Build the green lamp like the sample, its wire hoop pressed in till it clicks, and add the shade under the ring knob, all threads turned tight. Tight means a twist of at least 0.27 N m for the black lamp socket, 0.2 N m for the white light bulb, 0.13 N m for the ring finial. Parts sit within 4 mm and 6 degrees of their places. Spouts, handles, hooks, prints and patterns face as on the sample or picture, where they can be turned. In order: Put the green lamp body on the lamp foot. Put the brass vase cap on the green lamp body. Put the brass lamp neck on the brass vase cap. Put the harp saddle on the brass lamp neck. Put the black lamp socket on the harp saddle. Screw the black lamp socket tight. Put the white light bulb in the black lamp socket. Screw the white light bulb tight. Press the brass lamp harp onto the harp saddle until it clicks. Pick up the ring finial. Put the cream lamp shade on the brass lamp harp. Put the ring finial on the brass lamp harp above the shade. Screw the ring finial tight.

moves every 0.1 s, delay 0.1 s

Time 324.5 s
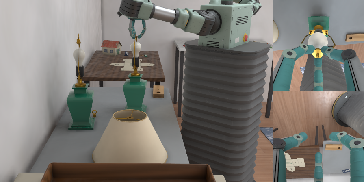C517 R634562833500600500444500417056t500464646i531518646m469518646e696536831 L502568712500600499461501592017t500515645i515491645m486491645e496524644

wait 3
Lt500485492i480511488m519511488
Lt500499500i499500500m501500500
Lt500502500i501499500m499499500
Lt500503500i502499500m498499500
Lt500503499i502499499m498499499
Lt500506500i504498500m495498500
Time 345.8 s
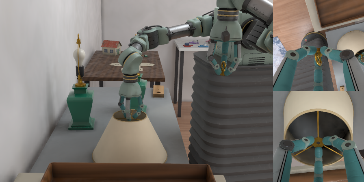C517 R495631580500600500576500435016t500482646i512509644m488507645e516561647 L566562502500600500403500476011t500513646i511493646m487492646e620538474

Rt500508497i489492494m513493493 Lt499488494
Rt500508496i488492493m514493492 Lt499488494
Rt500509495i487491492m514492491 Lt499488494m519511488
Lt499488494
Lt499488494
R501499501 Lt499488494
Lt499488494
Lt499488494
Lt499488494
Lt499488494
Lt499488494
Lt499488494
Lt499488494
Rt500509496m514492492 Lt499488494
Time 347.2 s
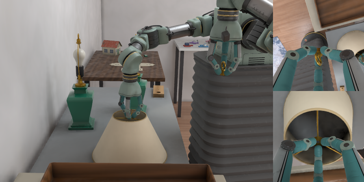C517 R495630580500600500576500434011t500486644i512508644m490505644e516561647 L566562502500600500403500476011t500513646i511493646m487492646e620538474

Rt500504498i493495496m507496496 Lt499488494
Rt500494501i504501500m496503500 Lt499488494
Rt500489502i510505502m489507502 Lt499488494
Rt500487503i512506503m487508503 Lt499488494i483507490
Rt500487504i511505503m489507503 Lt499488494
Rt500494502i504502501m495503501 Lt499488494
Rt500499500m499501500 Lt499488494
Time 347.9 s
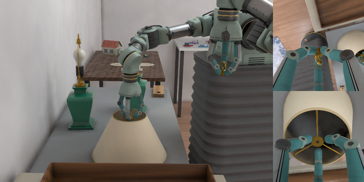C517 R495631580500600500576500435035t500474647i522513647m478512647e516561647 L566563502500600500403500476011t500513646i511493646m487492646e620538474

Rt500502499 Lt499488494
R501501502 Lt499488494
R501503503t500506500i495497500m504497500 Lt499488494
R500504503t500505500 Lt499488494
Rt500505500m504497500 Lt498488494
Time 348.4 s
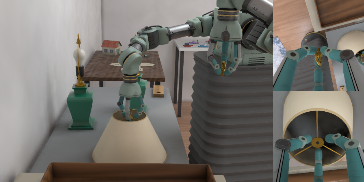C517 R495631580500600500576500435033t500476647i521512647m479512647e516561647 L566562502500600500403500476011t500513646i511493646m487492646e620538474

Rt500505500i495497500m505498500 Lt498488494
Rt500505500i495497500m505498500 Lt498488494
Rt500501500i499500500m505498500 Lt498488494
Rt500502499i497498499m502498499 Lt498488494
Rt500507497i491494495m508495495 Lt498488494
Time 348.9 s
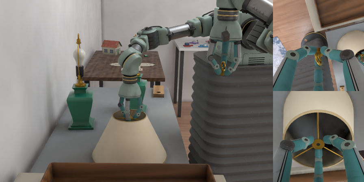C517 R495632580500600500576500435024t500480647i518510648m483510648e516562647 L566562502500600500403500476011t500513646i511493646m487492646e620538474

Rt500512495i485491492m513492493 Lt498488494
Rt500511495i487492493m511493494 Lt498488494
Ri490494495m510494495 Lt498488494
Rt500504499i497498500 Lt498488494
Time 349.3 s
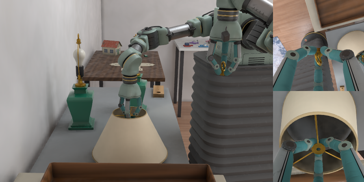C517 R495632580500600500576500435003t500489643i507504642m492504643e516562647 L566563502500600500403500476011t500513646i511493646m487492646e620538474

Rt500502500i497498499m502499500 Lt498488494
Lt498488494
Rt500501500i497499499m501499500 Lt498488494
Rt500502499i496498498m503498499 Lt498488494
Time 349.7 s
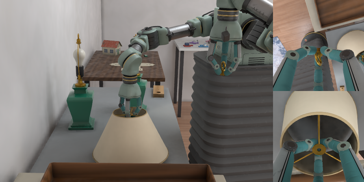C517 R495632580500600500576500435002t500490644i506503643m492504643e516562647 L566563502500600500403500476011t500513646i511493646m487492646e620538474

Lt498488494
R501499501t500503499i495498498m504498498 Lt498488494
R502502501 Lt498488494
R502504501m506497497 Lt498488494
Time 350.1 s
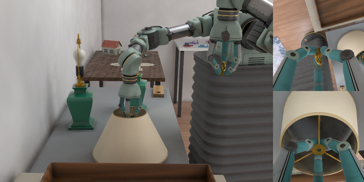C517 R494632580500600500576500435001t500490644i506503643m492504643e516562647 L566563502500600500403500476011t500513646i511493646m487492646e620538474

R502506501t500503499 Lt498488494
R501505501i495497497 Lt498488494
R501504502 Lt498488494
R501502502t500501500i498499499m503499499 Lt498488494
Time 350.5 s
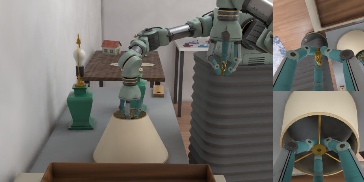C517 R495634580500600500576500435000t500491644i506503643m493503643e516563647 L566563502500600500403500476011t500513646i511493646m487492646e620538474

R501501502t500497502i504503502m497502502 Lt498488494
Rt500487502i513508503m488507503 Lt498488494
Rt500484501i516510502m484510502 Lt498488494
Rt500487501i514508502m485510501 Lt498488494
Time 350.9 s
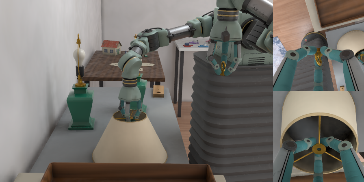C517 R495635580500600500576500435015t500483646i513507645m487507646e516564647 L566562502500600500403500476011t500513646i511493646m487492646e620538474

Ri508505501m492505501 Lt498488494
Lt498488494
Lt498488494
R501496501m501500500 Lt498488494
R501492501 Lt498488494
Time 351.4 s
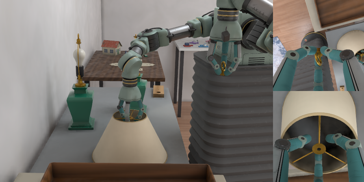C517 R495635580500600500576500435038t500474647i523513646m476514647e516564647 L566563502500600500403500476011t500513646i511493646m487492646e620538474

R501489501 Lt498488494
R501488501 Lt498488494
R501491502 Lt498488494
Lt498488494
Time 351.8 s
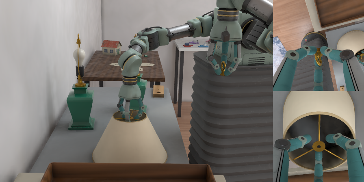C517 R495633580500600500576500435038t500474647i523513646m477514647e516562647 L566563502500600500403500476011t500513646i511493646m487492646e620538474

Lt498488494
R501498501 Lt498488494
Lt498488494
Lt498488494
Rm501499500 Lt498488494
R502498500t500504499i496497499m505497498 Lt498488494
R502498499t500504500i497498500m504497500 Lt498489494
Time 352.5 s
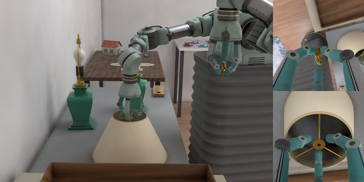C517 R495632580500600500576500435038t500474647i523513646m477514647e516561647 L566563502500600500403500476011t500513646i511493646m487492646e620538474

Rt500505500i496498500m504497500 Lt498489494
Ri497498501 Lt498488494
Rt500503499i496498499m504498499 Lt498488494
Rt500501500i498499500m501500500 Lt498488494
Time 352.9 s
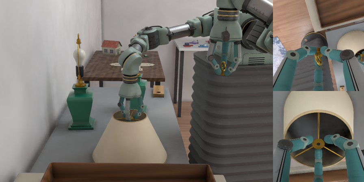C517 R495632580500600500576500435028t500479646i519511646m481511646e516561647 L566563502500600500403500476011t500513646i511493646m487492646e620538474

Rt500503499i496498498m504498498 Lt498489494
Rt500506498i493496497m508496497 Lt498489494
Rt500505498i494497497m506496497 Lt498488494
Lt498488494
Rm505497498 Lt498488494
Ri495497498 Lt498489494
Lt498489494
Lt498489494
Lt498488494
Lt498488495
Ri494497497m506496497 Lt498489495
Rt500505498 Lt498488494
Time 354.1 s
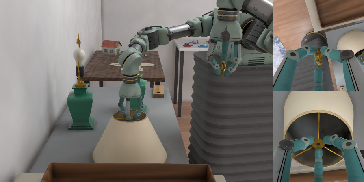C517 R495632580500600500576500435023t500481646i517510646m483510646e516561647 L566563502500600500403500476011t500513646i511493646m487492646e620538474

Lt498488494
Lt498488494
Lt498488494
Lt498488494
Lt498488494
Lt498488494
R501497501 Lt498488494
R501493501 Lt498488494
R501486501 Lt498488494i483506491
R502476502 Lt498488494
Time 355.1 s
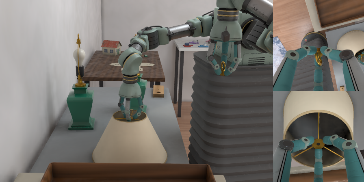C517 R495631580500600500576500435023t500481646i517510646m483510646e516561647 L566563502500600500403500476011t500513646i511494646m487492646e620538474

R502467505 Lt498488494
R502459509 Lt498488494
R502454514t500506497i493496497m508495496 Lt498488494
R503449520t500507497i492495497m509495496 Lt498488494
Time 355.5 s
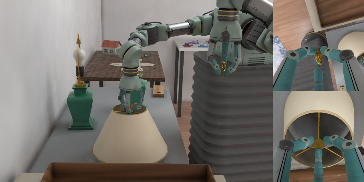C517 R495623580499600500576500435023t500481646i517510646m483510646e515555648 L566563502500600500403500476011t500513646i511493646m487492646e620538474

R504446526i491495496m510494495 Lt498488494
R504444529t500507497 Lt498488494
R504443531 Lt498488494
R505443531 Lt498488494
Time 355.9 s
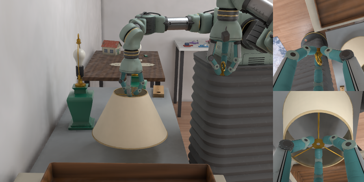C517 R496606587499600500576500435022t500481646i517509646m484510646e512544657 L566562502500600500403500476011t500513646i511493646m487492646e620538474

R505443532 Lt498488494
R505443531 Lt498488494
R504443531500501500500 Lt498488494
R504443530501502499500 Lt498488494
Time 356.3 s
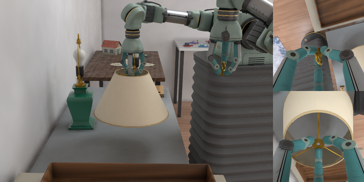C517 R497588597499600500576500435022t500481646i517509646m484510646e512531667 L566563502500600500403500476011t500513646i511493646m487492646e620538474

R504443530501503499500 Lt498488494
R504443529500505500500 Lt498488494
R504442529500506500500 Lt498488494
R504442528500507500500 Lt498488494
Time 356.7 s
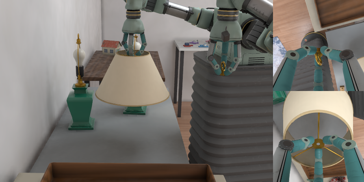C517 R498569607500600500574500432022t500481646i517509646m484510646e515519675 L566563502500600500403500476011t500513646i511493646m487492646e620538474

R504441528500507500500 Lt498488494
R504441526500508500500 Lt498488493
R504441526500509500500 Lt498488493
R504441526500510500500e519466508 Lt498488494
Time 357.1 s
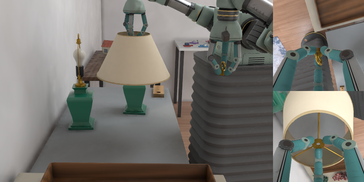C517 R499550616500600500568500427022t500481646i517509646m484510646e520507682 L566563502500600500403500476011t500513646i511493646m487492646e620538474

R504442526500510500500 Lt498488494
R504443526500510500500 Lt498488494
R504447524500509500500 Lt498488494
R504453521500508500500 Lt498488494
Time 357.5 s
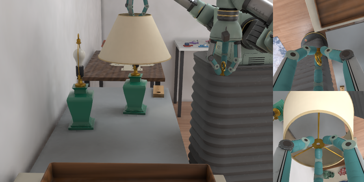C517 R500531624500600500559500419022t500481646i517509646m484510646e527495685 L566563502500600500403500476011t500513646i511493646m487492646e620538474

R503461517500506500500 Lt498488494
R503471513500504500500 Lt498488494
R502480509500503500500 Lt498488494
Lt498488494
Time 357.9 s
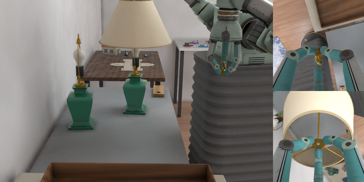C517 R501518630500600500552500415022t500481646i517509646m484510646e534486686 L566562502500600500403500476011t500513646i511493646m487492646e620538474

Lt498488494
R501498502 Lt498488494
Lt498488494
Lt498488494
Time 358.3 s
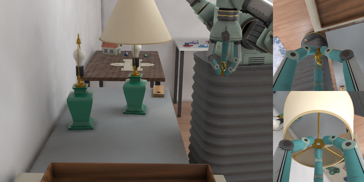C517 R501515631500600500551500414022t500481646i517509646m484510646e535485686 L566563502500600500403500476011t500513646i511493646m487492646e620538474

Lt498488494
Lt498488494
Lt498488494
R501499502 Lt498488494
Lt498488494
Lt498488494
R502499502 Lt498488494
R502499502 Lt498488494
Lt498488494
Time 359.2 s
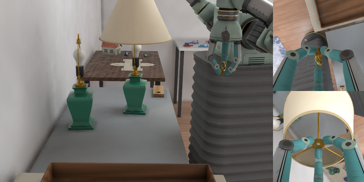C517 R501516631500600500551500414022t500481646i517509646m484510646e536485686 L566563502500600500403500476011t500513646i511493646m487492646e620538474

Lt498488494
Lt498488494 B500496498
Lt498488494 B500487495
Lt498488494 B499473489
R500499508500500500500 Lt498488494 B499459483
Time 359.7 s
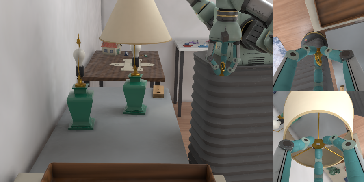C517 R501515632500600500551500414022t500481646i517509646m484510646e536485688 L565563503500600501403500476011t500513646i511493646m487492646e619538476

Lt498488494 B498447478
Lt498488494 B498439475
Lt498488494 B497434473
R503499498t500502500i497498499m503498500 Lt498488494 B497432472
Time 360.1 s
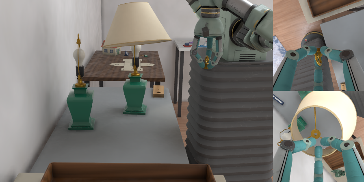C517 R499516660500600500546500411008t500487643i510506643m491505642e538485713 L556562527500600500402500482011t500513646i511493646m487492646e608537496

R503498496t500493504i508504505m491505506 L502500497t498488494 B500506502
Rt500493504m491506505 Lt498488494
Lt498488494
Ri503502501 Lt498488494
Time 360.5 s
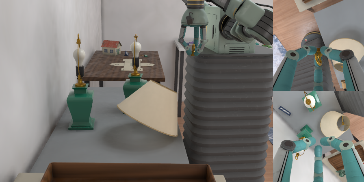C517 R498516688501600495543495410016t500483646i514507645m487507645e540484721 L553557552500600495401500485011t500513646i511493646m487492646e608539505

Lt498488494
R493501531 L494485524t498488494
Lt498488494
Lt498488494
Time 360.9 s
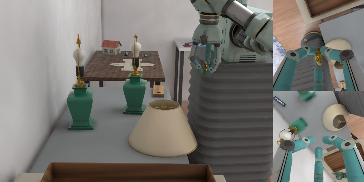C517 R500514651499600505545504411022t500481647i516509647m484510646e537484715 L555566520500600504402500482011t500513646i511493646m487492646e606537499

Lt498488494
Lt498488494
R510495472 L509507476502500501500t498488494 B501501500
R500499475503500500500 Lt498488494
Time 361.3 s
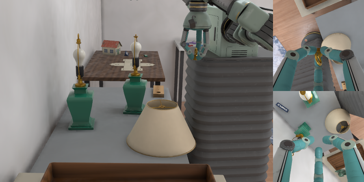C517 R499516677500600498543498410022t500481647i516509647m484510646e539484722 L553560542500600497401500485011t500513646i511493646m487492646e605538503

Lt498488494
Lt498488494
R499500519 Lt498488494
Rt500498500i502501500m497501500 Lt498488494
